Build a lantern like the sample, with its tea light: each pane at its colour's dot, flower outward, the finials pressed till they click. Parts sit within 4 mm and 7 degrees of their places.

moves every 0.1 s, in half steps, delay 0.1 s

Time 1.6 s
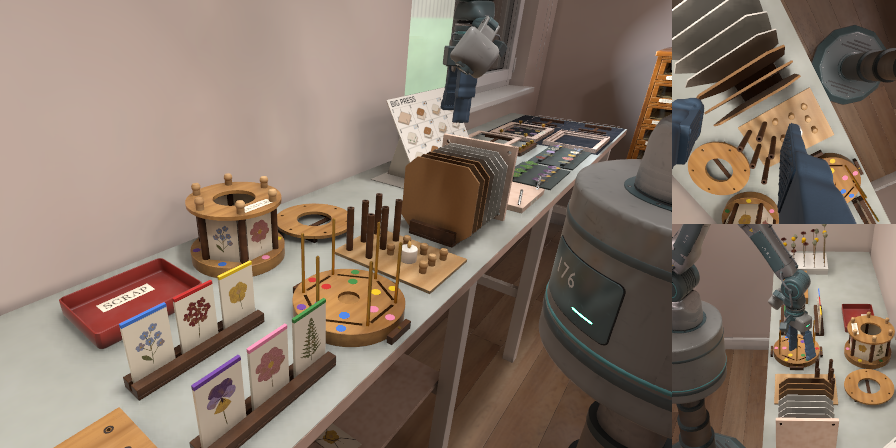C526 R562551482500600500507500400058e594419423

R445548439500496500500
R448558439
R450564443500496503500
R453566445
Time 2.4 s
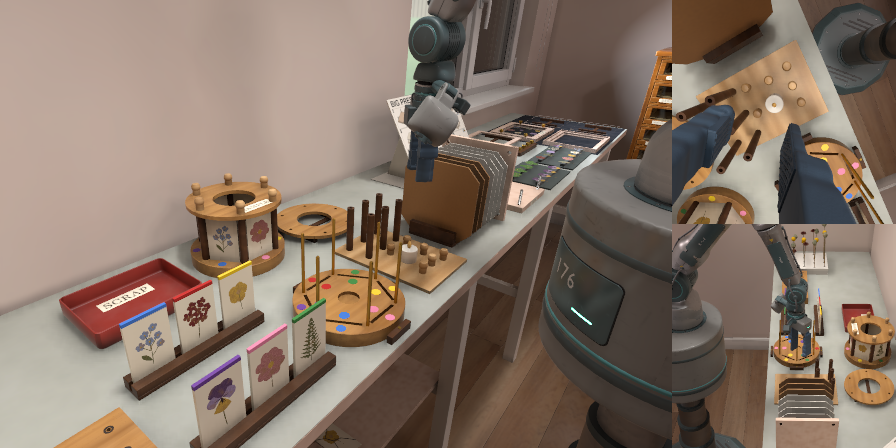C526 R541578459501600500511500401048e574428426

R497516493
hold
hold
hold
hold
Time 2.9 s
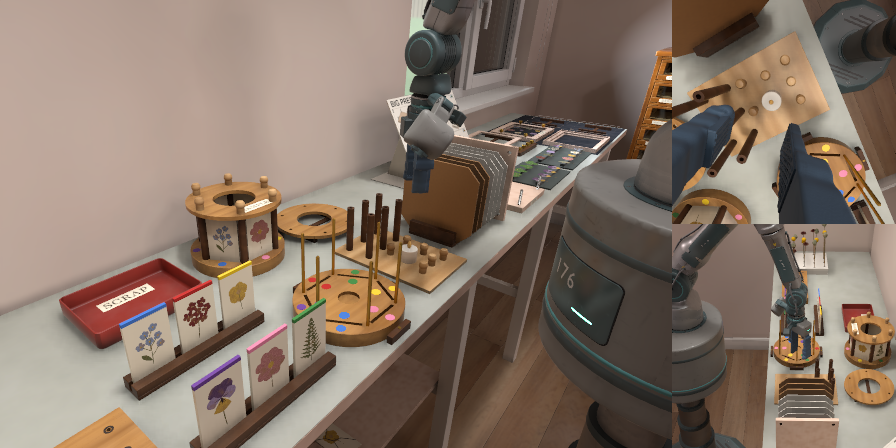C526 R540581458500600500511500401048e571431428

hold
R504496498
hold
R504496498
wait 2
R502500497
R502510497e500514500
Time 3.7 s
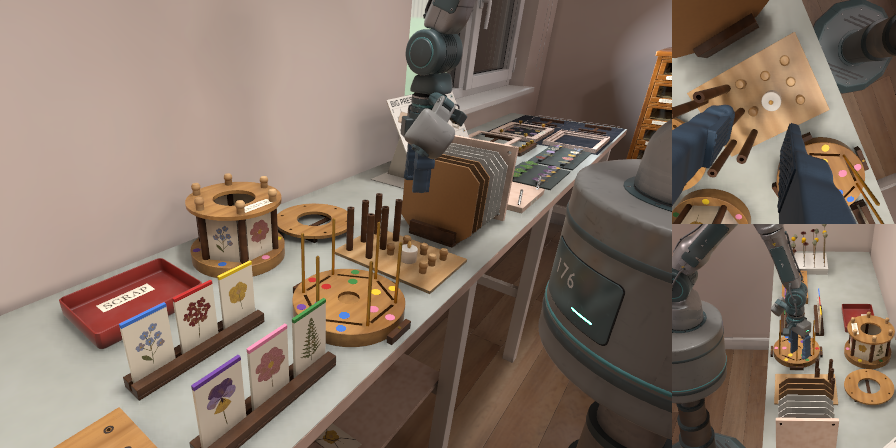C526 R541581458500600500511500401048e571431428

R501526498e500530500
R503540500e499544502
R503548500e494550505
R502548497e494548505
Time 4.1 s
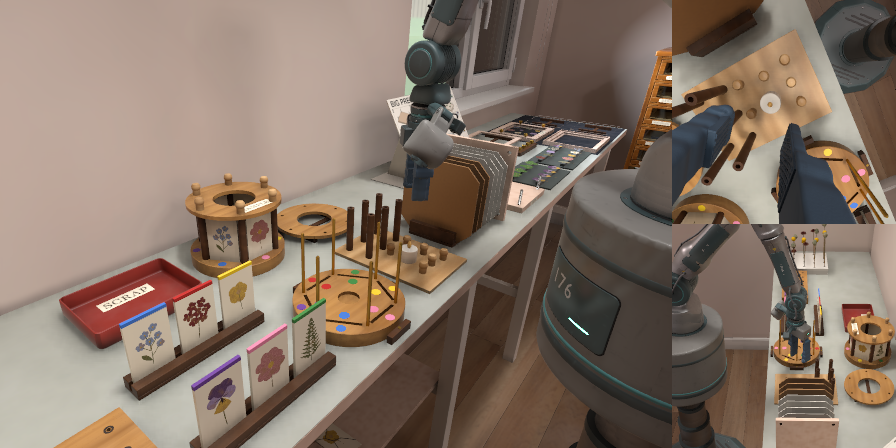C526 R541588458500600500511500401048e570440428

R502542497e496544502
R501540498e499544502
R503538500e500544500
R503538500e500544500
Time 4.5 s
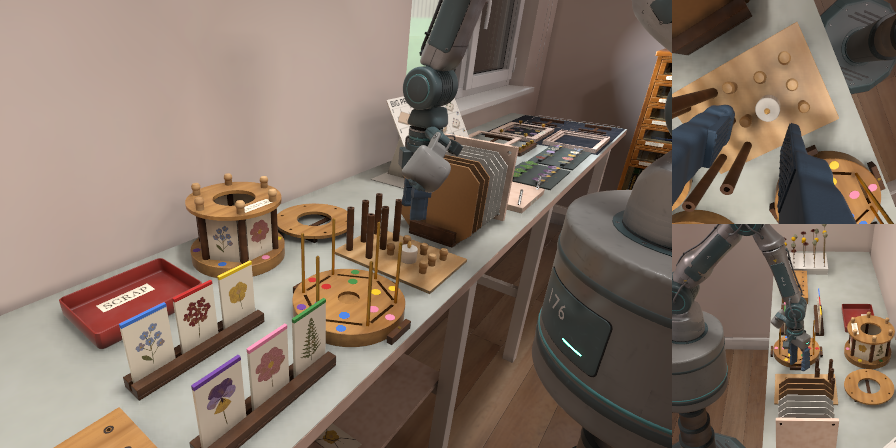C526 R541597458500600500511500401048e570447429

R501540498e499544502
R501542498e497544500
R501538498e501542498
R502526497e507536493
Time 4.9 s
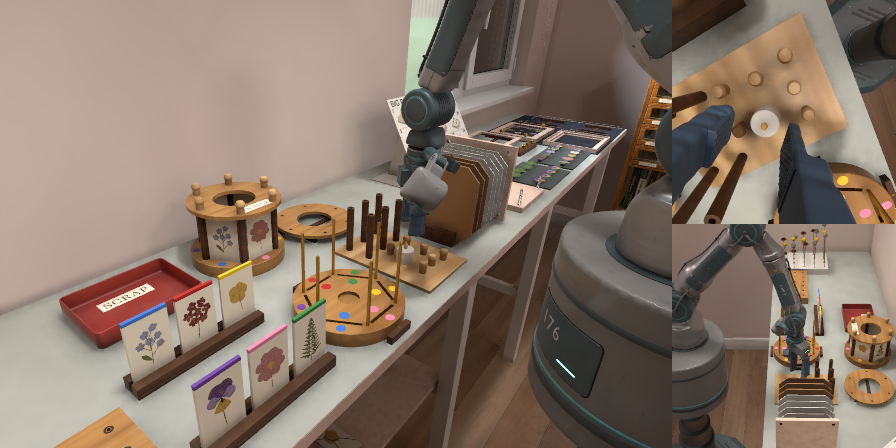C526 R541607458500600500511500401048e570456429

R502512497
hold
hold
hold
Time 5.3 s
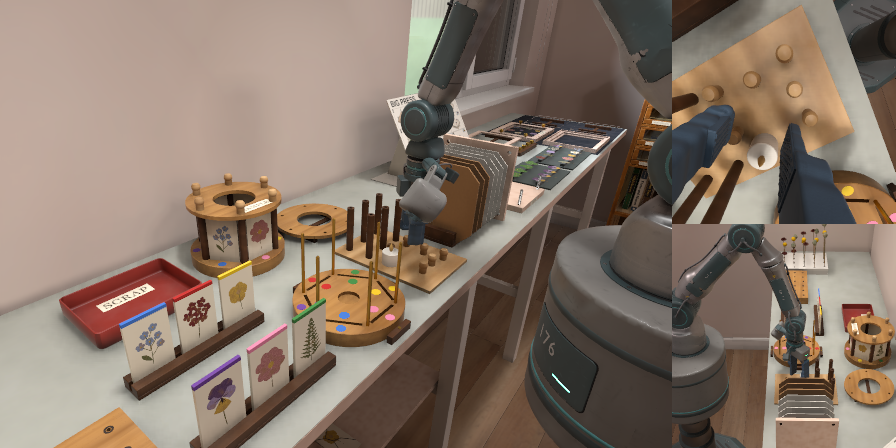C526 R541610458500600500511500401048e571460428

hold
R497488498500512500500
R490478498500530500500
R480478498502550501500
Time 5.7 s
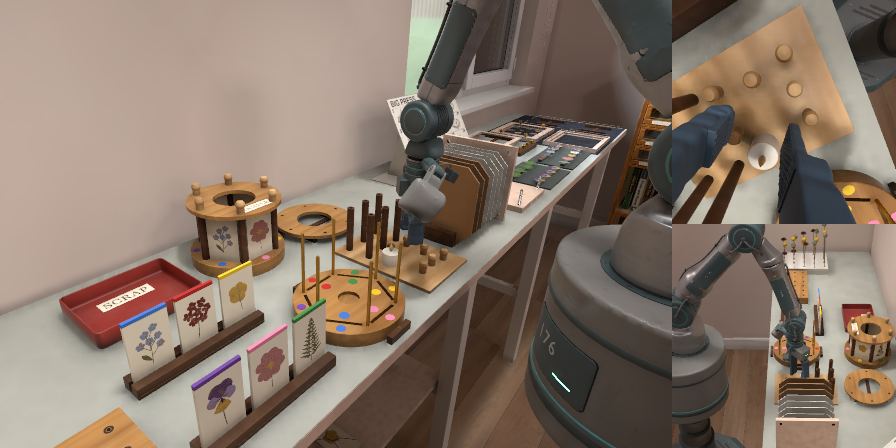C526 R540609458500600500504500400048e571459426

R472484498500564500500
R468492497500570500500
R467496499500572500500
R470500498500572500500
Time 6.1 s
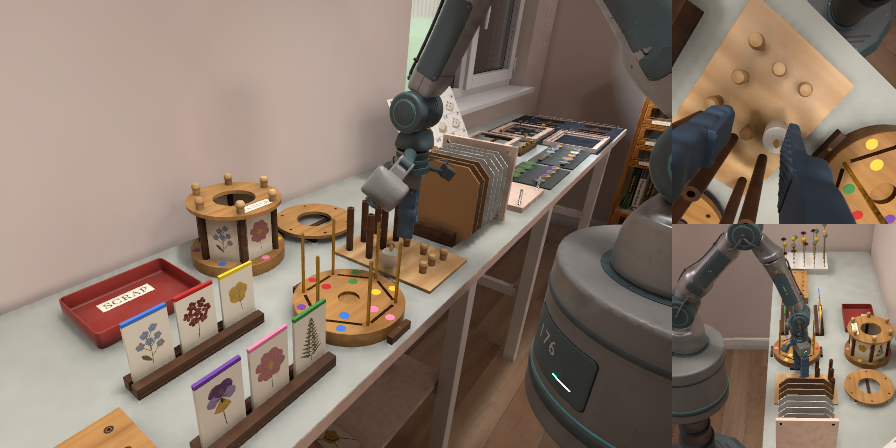C526 R534606458500600500465500406048e570459425

R470502498502572501500
R470508498502570501500
R472512498500564503500
R481516499499546502500
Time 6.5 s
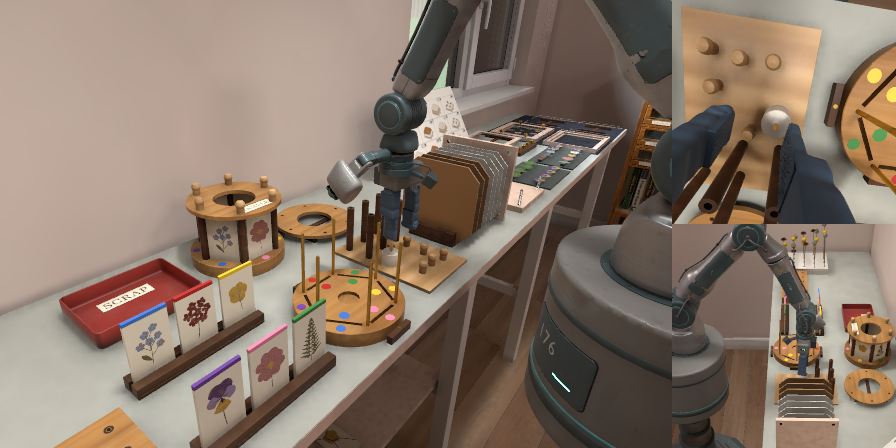C526 R526608458500600500418500442048e564463425

R491516499502528501500
R497510498502512501500
hold
hold
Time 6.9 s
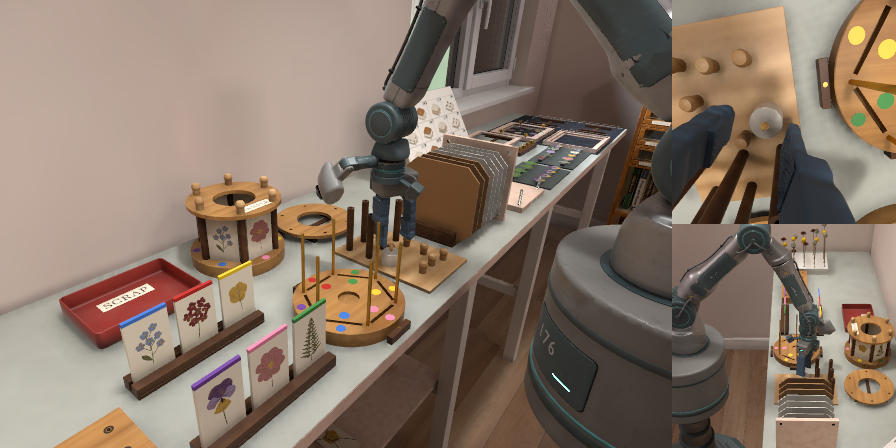C526 R524611458500600500409500459048e562465426

hold
R501514498500500500500
R502530501
R503538500
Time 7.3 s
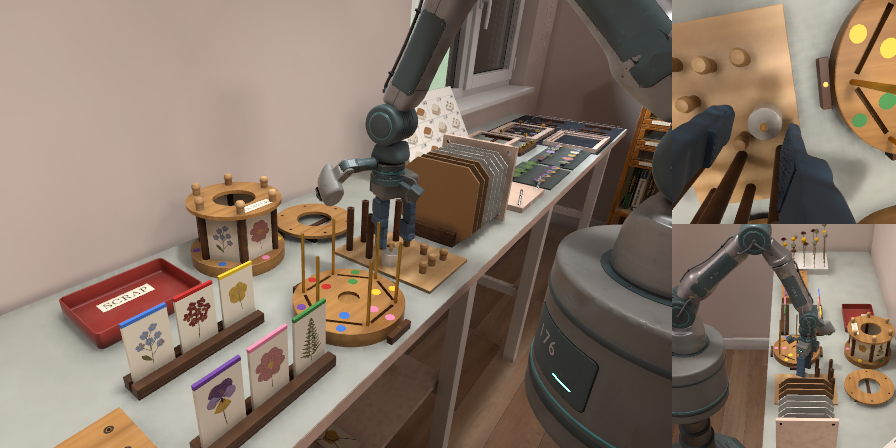C526 R524615458500600500409500458048e561467427

R504534501
R506528499
R506520499
R504510498
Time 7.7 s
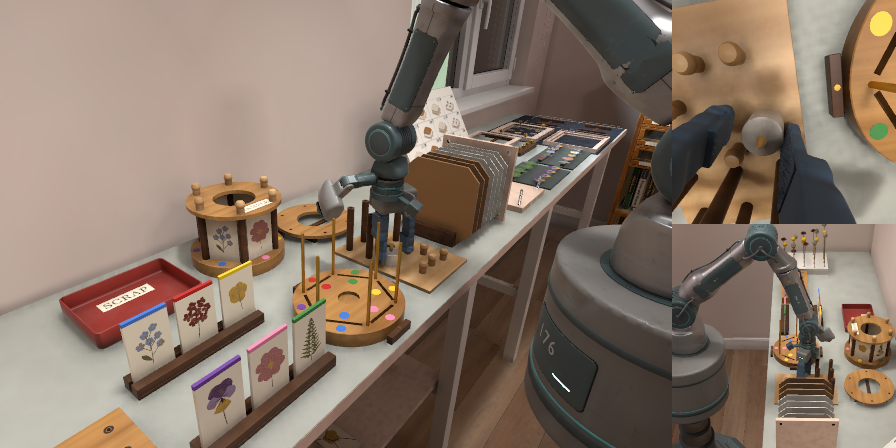C526 R525621458500600500409500458048e558471430

hold
R501498498
R501498498500500500460
R501498498500500500460
R501496498500500500460
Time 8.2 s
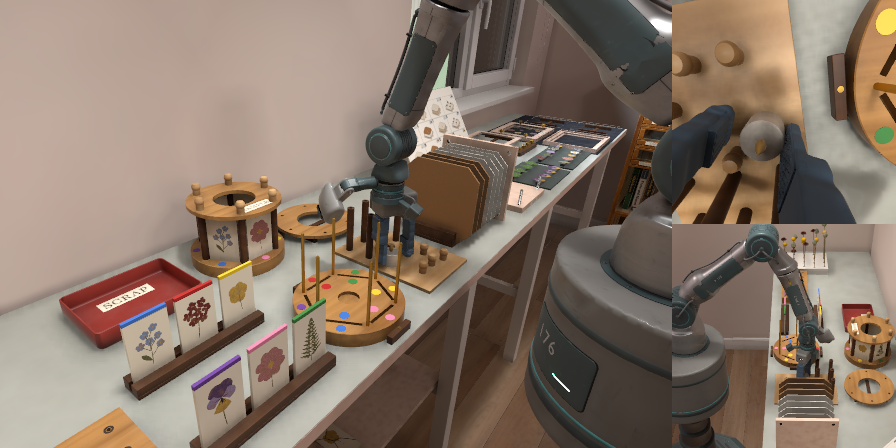C526 R525622458500600500409500458040e558472431

R503496500500500500490
R503494500500500500490
R501476498500500500490
R500452497
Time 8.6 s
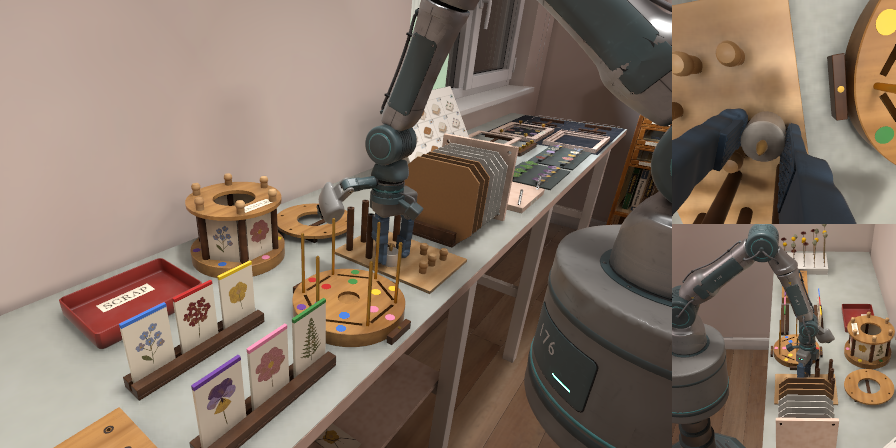C526 R525622458500600500409500458036e558472430

R499424494
R498406486500498500500
R492400477500494500500
R486404468500492500500
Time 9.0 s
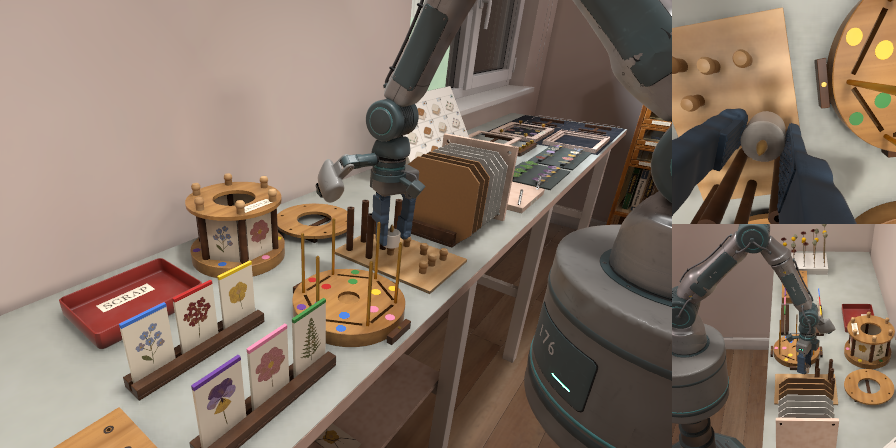C526 R524607457500600500409500458036e564462424

R477412457498490499500
R472422446498488499500
R464438433500486500500
R461454424499484502500
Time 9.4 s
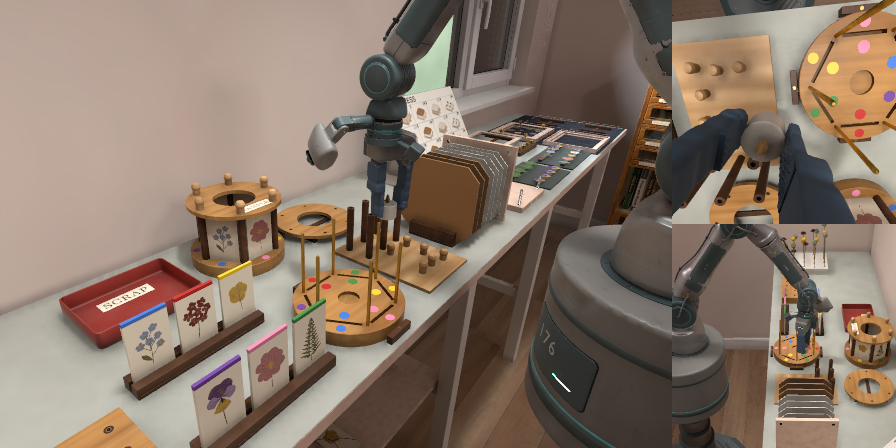C526 R518587447500600501413500450036e572451409

R458480417497482500500
R456502416497482500500
R459530420500484500500
R463550428499486502500
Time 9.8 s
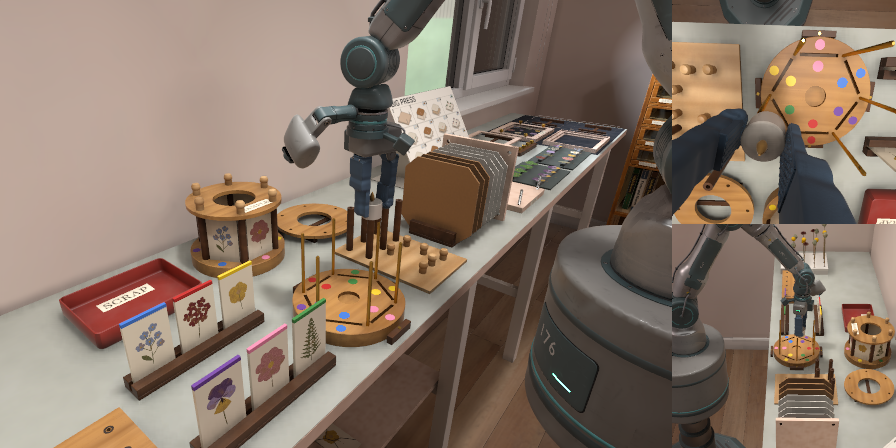C526 R510584431500600500420500441036e570450403

R471570441499488502500
R479584456499490502500
R488590472499494502500
R493584485
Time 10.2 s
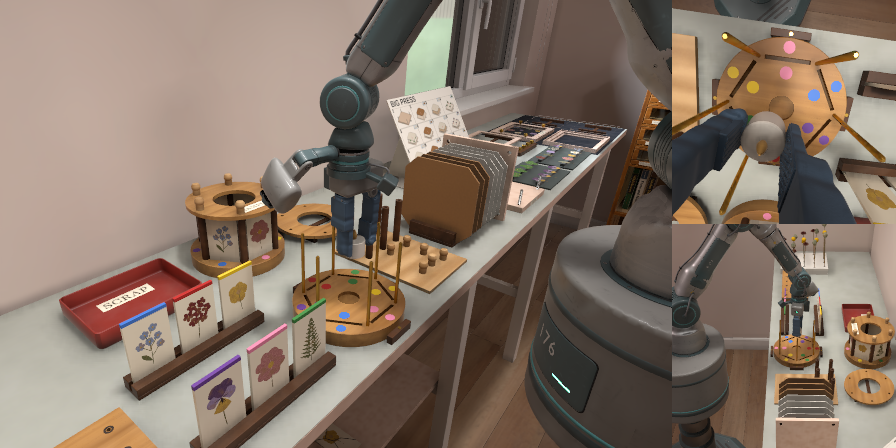C526 R503601417500600500426500433036e554460401

R500562493
R502538497
R504516498
R503504500
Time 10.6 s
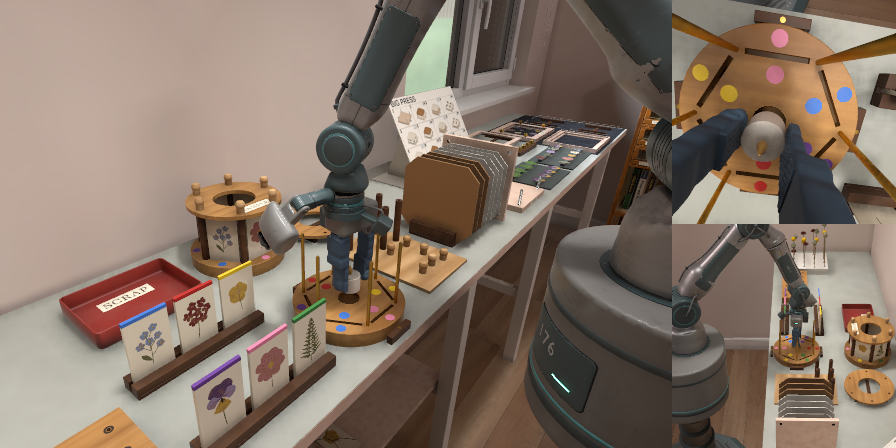C526 R502612416500600500426500433036e549465402

R503498500500498500500
hold
hold
R501510498
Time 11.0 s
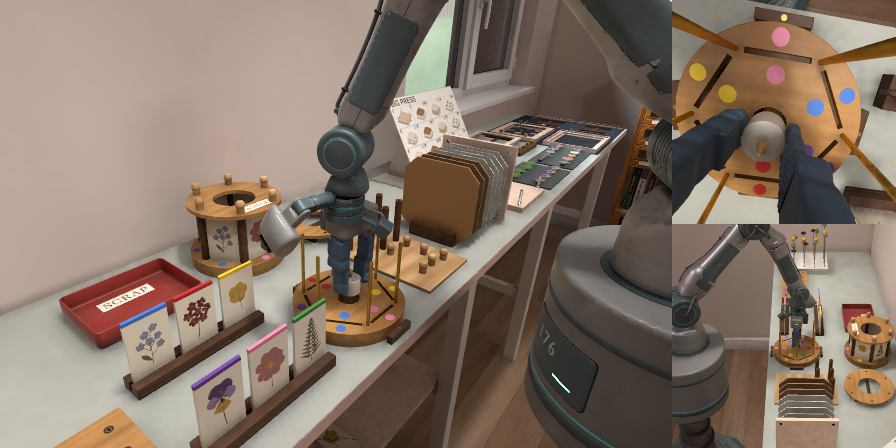C526 R502613416500600500427500432036e548466402

R501520498
R501524498
R501520498
R501512498
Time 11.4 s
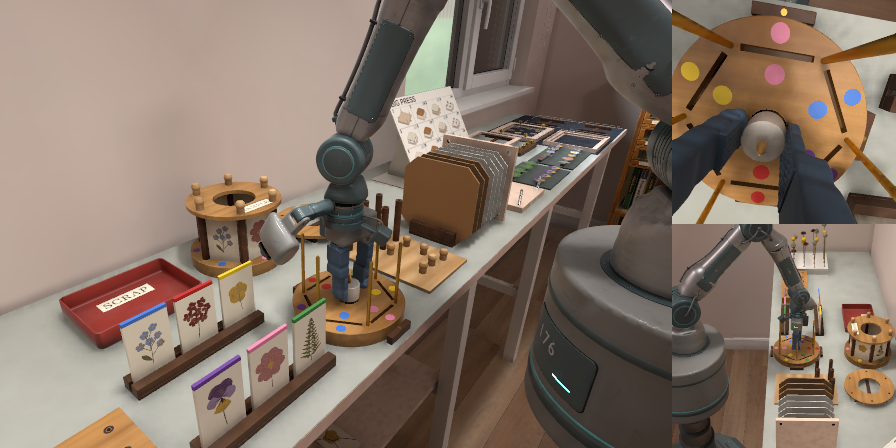C526 R502617416500600500427500432036e546468403

hold
hold
R501498498500500500512
hold
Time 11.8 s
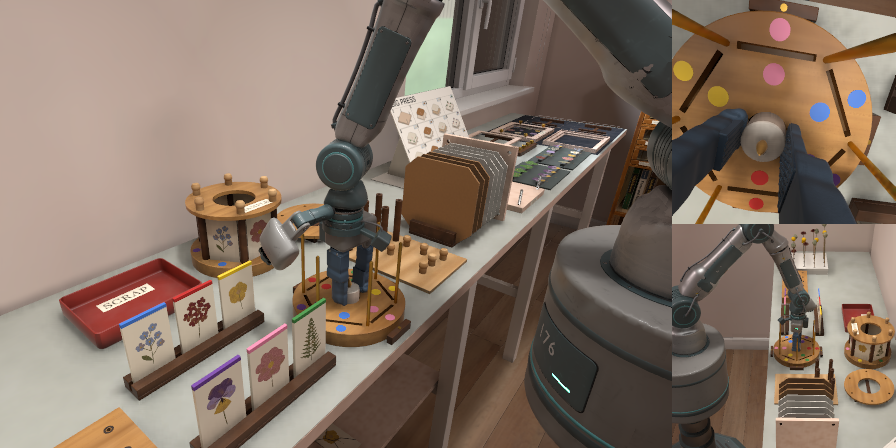C526 R502619416500600500427500432036e545470403

hold
R504498498
R504494498
R500474497
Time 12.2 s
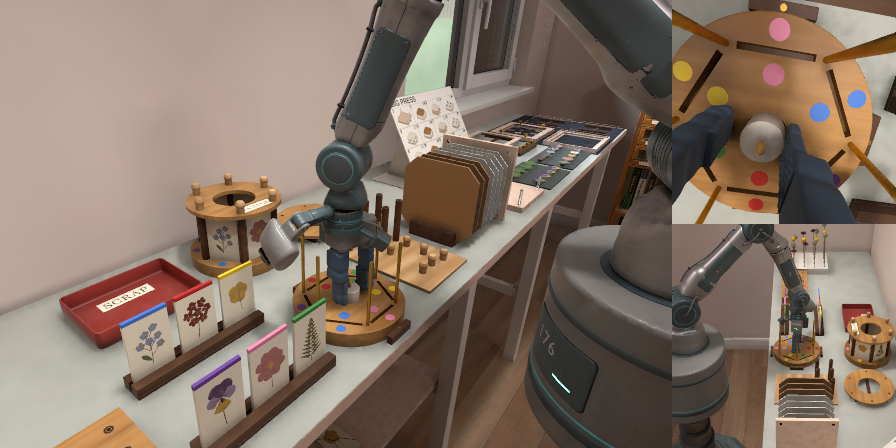C526 R502619416500600500427500432048e545469403

R498450496502500501479
R500420497
R503402500500502500500
R507396515500506500500
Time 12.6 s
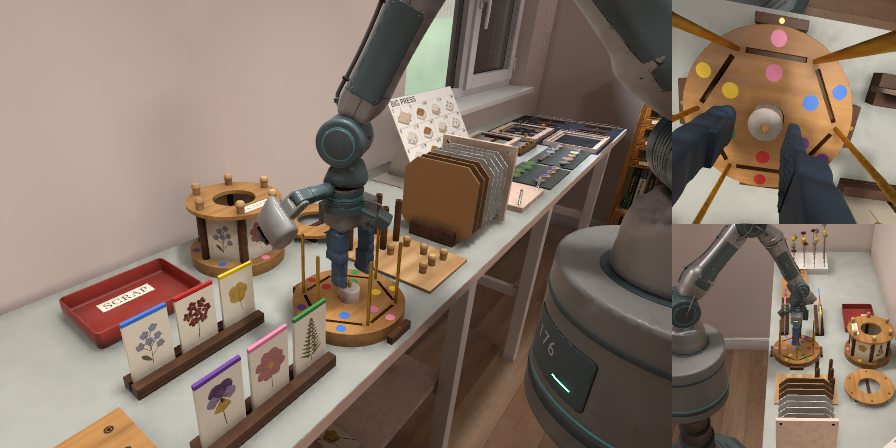C526 R502606416499600500427500432038e550463401

R510402531500510500500
R514418554498518499500
R519438570498524499500
R524460580500528500500
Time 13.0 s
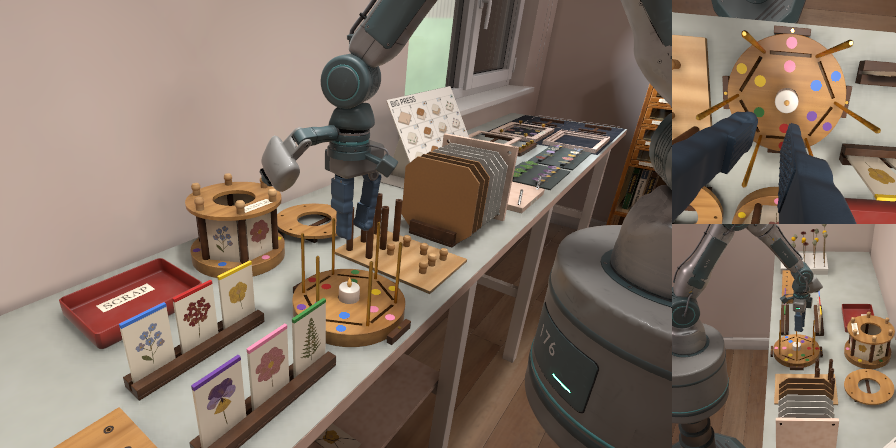C526 R504586427499600499419499442027e566452402

R526474584501528498500
R528488586501530498500
R525498586503530500500
R526510584503530500500
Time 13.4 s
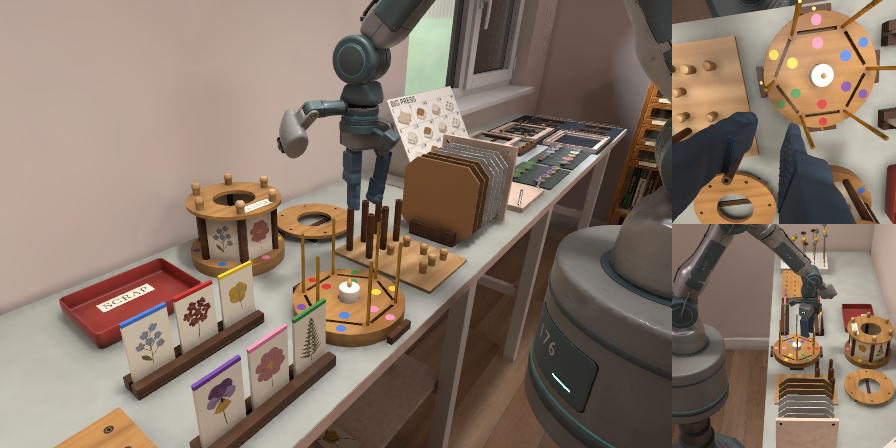C526 R510583446500600499408499461027e569453410

R526518584503528500500
R525532579500526500500
R521540568502524501500
R513540544503516500500
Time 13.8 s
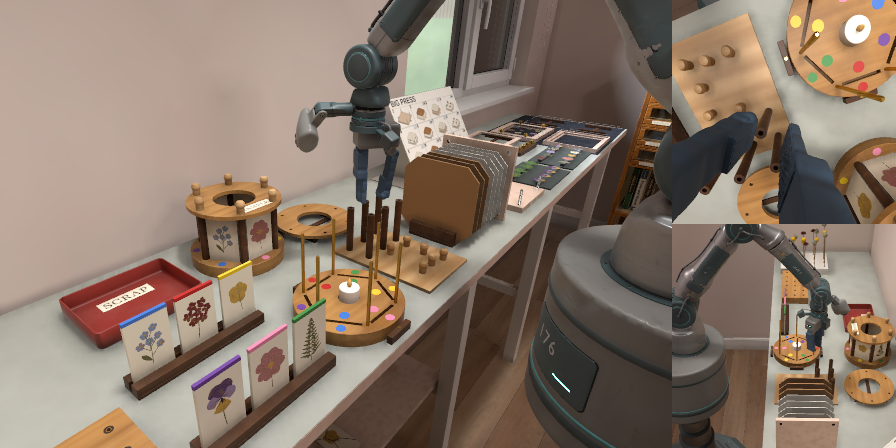C526 R514589461500600499402499478027e568457418

R508532520
R505518503
R504504498502500501500
hold
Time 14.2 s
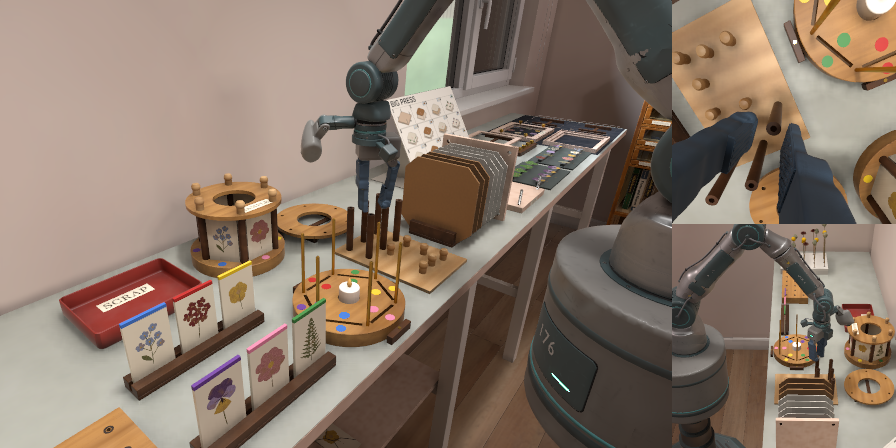C526 R515595466500600500401500483027e566461423

hold
R501514498500500500500
R503530500
R503538500
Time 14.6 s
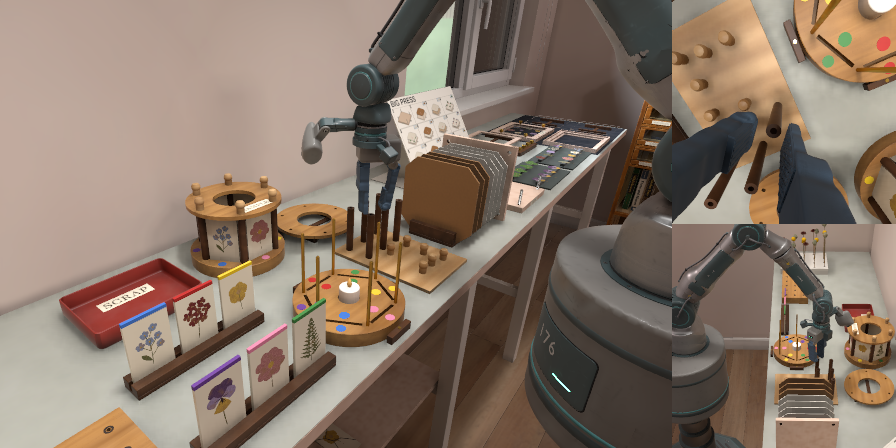C526 R515598466500600500401500483027e564463425

R506534499
R507528497
R506520499
hold
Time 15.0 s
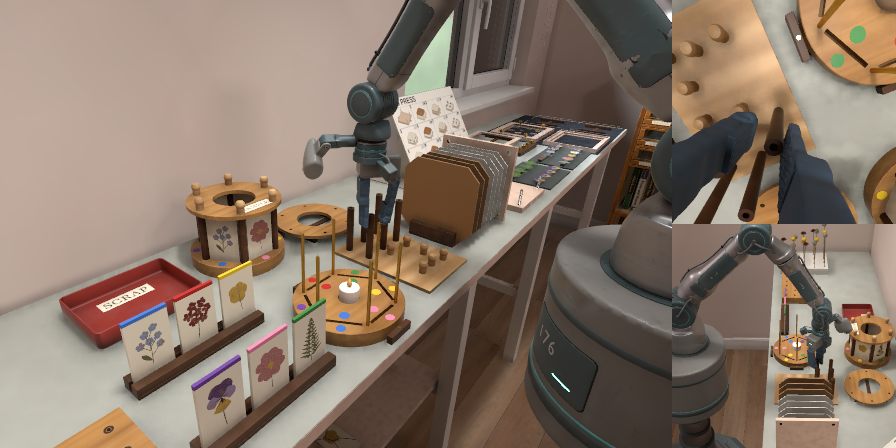C526 R516605466500600500401500483027e562466427

hold
R501496498
R502498497500500500473
hold
hold
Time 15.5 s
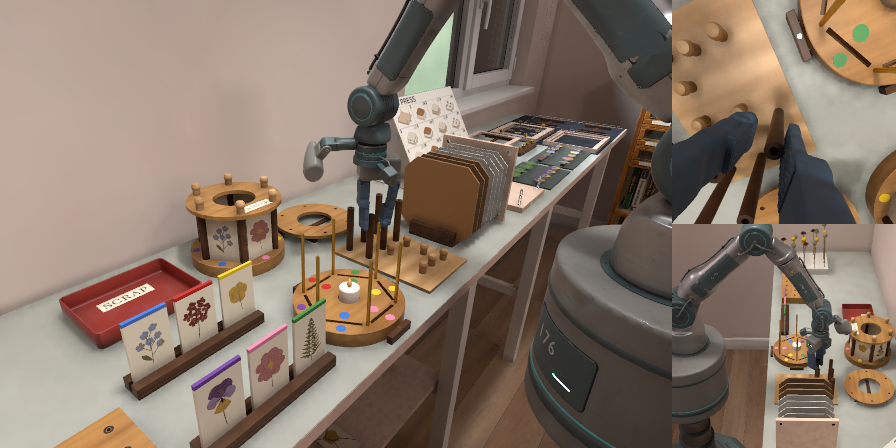C526 R516606466500600500401500483027e562466427

hold
hold
hold
R501484498
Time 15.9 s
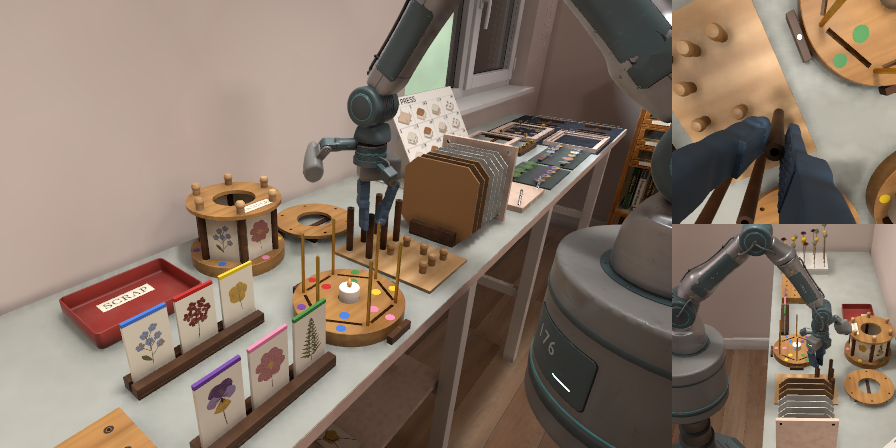C526 R516606466500600500401500483015e562466427

R501458498
R501436496
R496424488
R489422468
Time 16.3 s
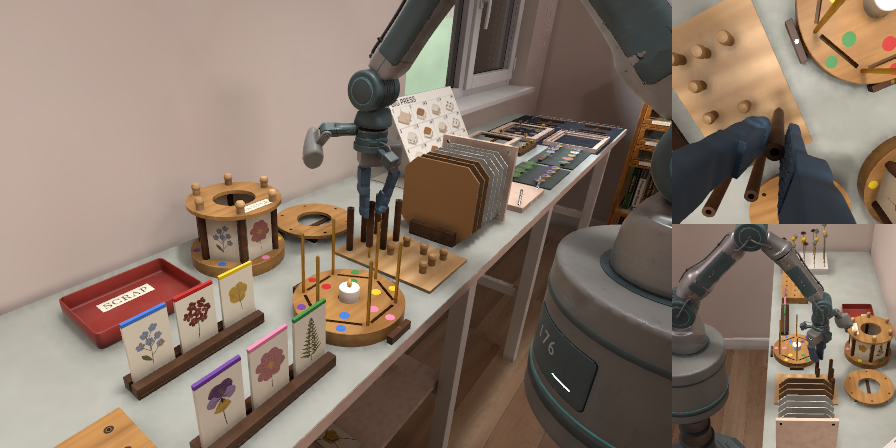C526 R516596465500600500401500483015e565462424

R477424442
R469430422
R466436413
R465444410
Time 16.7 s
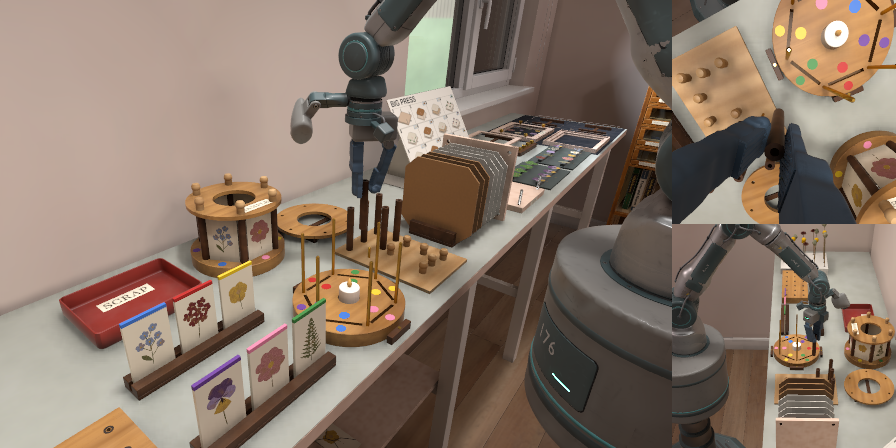C526 R510581452500600501401500483015e570454413

R464450409
R463454406
R463456403
R461460402
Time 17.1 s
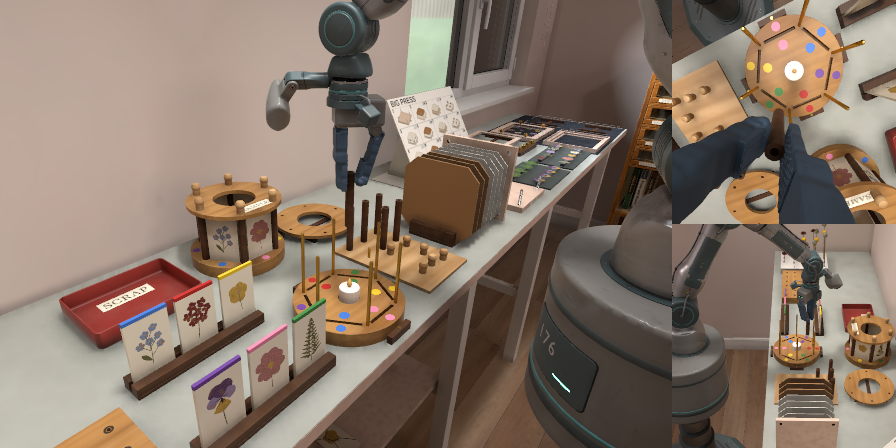C526 R502570433500600501401500483015e572449402

R461464402
R461474402
R462484405
R469500422
